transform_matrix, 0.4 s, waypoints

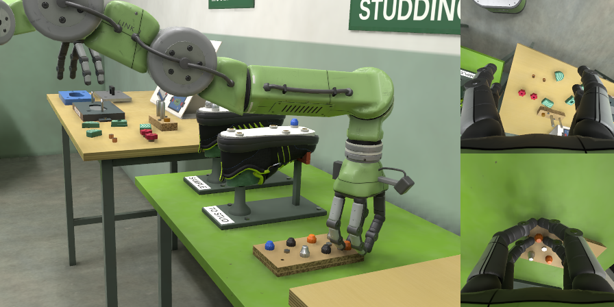R 551 -474 793, 0 0 -100, -100 -2 0, 0, tips 18 -7 147, 18 9 147, -18 17 147, -18 -13 147. L 484 350 1006, 0 0 -100, 0 100 0, 126, tips 18 74 147, 18 -74 147, -18 -74 147, -18 74 147. Base. Camera -193 -936 1159, 67 70 -24, 73 -69 2
right matrix: 0.015 -1.000 0.003 0.551 -1.000 -0.015 -0.001 -0.474 0.001 -0.003 -1.000 0.793; gripper: 0.000; thumb: 0.018 -0.007 0.147; index: 0.018 0.009 0.147; middle: -0.018 0.017 0.147; ring: -0.018 -0.013 0.147
left matrix: -1.000 -0.004 -0.003 0.484 -0.004 1.000 0.000 0.350 0.003 0.000 -1.000 1.006; gripper: 0.126; thumb: 0.018 0.074 0.147; index: 0.018 -0.074 0.147; middle: -0.018 -0.074 0.147; ring: -0.018 0.074 0.147
base: 0.000 0.000 0.000

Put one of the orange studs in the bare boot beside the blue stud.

right matrix: 0.015 -1.000 0.003 0.551 -1.000 -0.015 -0.001 -0.474 0.001 -0.003 -1.000 0.802; thumb: 0.018 -0.004 0.145; index: 0.018 0.004 0.144; middle: -0.018 0.009 0.145; ring: -0.018 -0.006 0.145
